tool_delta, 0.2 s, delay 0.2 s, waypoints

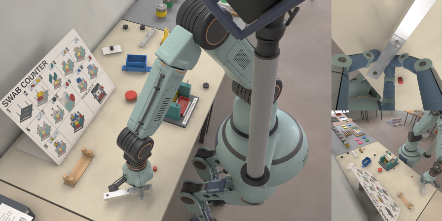R -66 955 472, 0 100 -1, -23 1 97, 11, tips 0 -20 145, 5 9 142, -5 9 142. Base. Camera 1013, 2 77 64, 100 -2 0

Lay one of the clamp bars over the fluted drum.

R473578447501499429530t500540471i467474458m534474458 B500500500
